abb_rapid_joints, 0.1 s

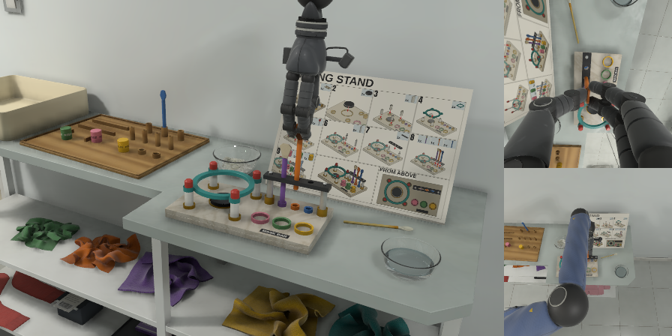R joints 119 44 -136 83 -72 24 -81, 835 -507 205, -6 -2 -100, -91 -41 7, 0, tips 0 -11 176, 15 10 178, -15 8 178. Torso joints 742. Base. Camera 133 -1138 518, 62 68 -40, 75 -66 3
MoveAbsJ [119.5,44.0,-136.2,82.8,-71.9,24.3,-80.6], vmax, fine, tool0;
g_MoveTo 0.0;
Set_thumb [0.0,-11.3,175.9];
Set_index [15.2,10.2,177.6];
Set_middle [-15.2,8.1,178.0];
Set_torso [742.3];
Set_base [0.0,0.0,0.0];

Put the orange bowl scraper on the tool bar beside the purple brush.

MoveAbsJ [117.9,44.2,-136.0,82.8,-70.7,23.2,-80.2], vmax, fine, tool0;
Set_thumb [0.0,-1.2,171.6];
Set_index [15.2,3.1,175.1];
Set_middle [-15.2,-0.1,174.5];
